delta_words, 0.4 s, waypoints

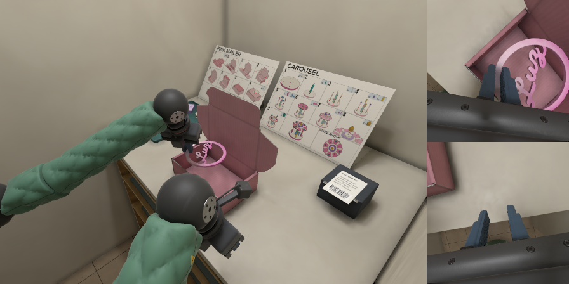R 18 468 292, 32 91 28, 66 0 -75, 30. L -96 464 610, 8 93 37, 97 1 -23, 10. Base. Camera 589, -2 58 81, 100 3 0

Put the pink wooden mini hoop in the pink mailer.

R tipaway 0 L right 50 down 50 near 50 tipaway 0 close 2 B500500500
